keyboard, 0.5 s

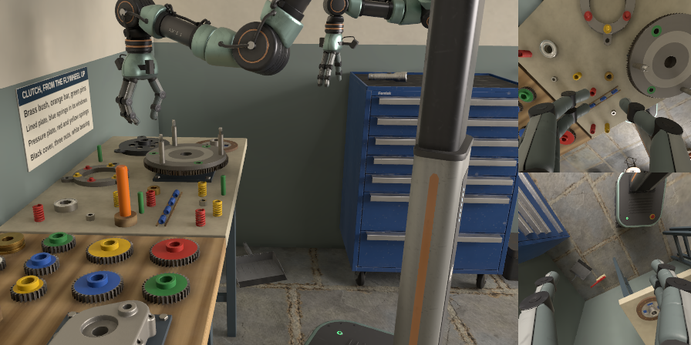R 240 230 1624, 0 100 0, -47 0 -88, 126, tips 0 -75 146, 12 74 147, -12 74 147. L -273 251 1144, 0 100 0, 64 0 77, 41, tips 0 30 145, 12 -29 146, -12 -29 146. Base. Camera 455, 0 32 95, 100 -1 0

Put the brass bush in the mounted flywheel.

R> d1 r1 s2 L> s3 B 5 -26 -4.4
